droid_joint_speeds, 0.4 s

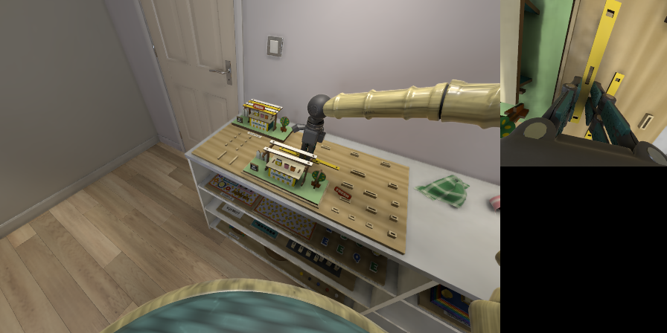R joints 112 32 56 93 109 67 -15, 811 -139 76, 0 1 -100, 92 -40 0, 18. Torso joints 577. Base. Head 9 44. Camera 132 12 630, 71 11 -69, 15 -99 0

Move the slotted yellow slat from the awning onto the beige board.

[-0.08, -0.02, -0.04, -0.01, -0.05, -0.08, 0.02, 0.93, 0.000, 0.000, 0.000, 0.000, 0.00, 0.00]
